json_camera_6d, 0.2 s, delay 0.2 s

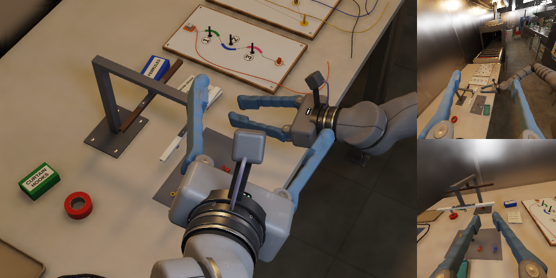R 63 -53 1296, -89 -14 44, 39 -72 57, 30. L 53 -22 691, 24 -61 76, 92 40 3, 124. Camera 1142, -5 -61 -79
{"right": {"position": [0.063, -0.053, 1.296], "rotation": [-0.235, -0.676, -0.699, 0.395, -0.723, 0.567], "gripper": 0.030}, "left": {"position": [0.053, -0.022, 0.691], "rotation": [0.319, -0.688, -0.651, 0.917, 0.397, 0.030], "gripper": 0.124}}

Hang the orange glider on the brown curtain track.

{"right": {"position": [0.030, -0.042, 1.298], "rotation": [-0.271, -0.687, -0.675, 0.519, -0.695, 0.499], "gripper": 0.030}, "left": {"position": [0.053, -0.021, 0.691], "rotation": [0.318, -0.688, -0.652, 0.917, 0.397, 0.029], "gripper": 0.124}}
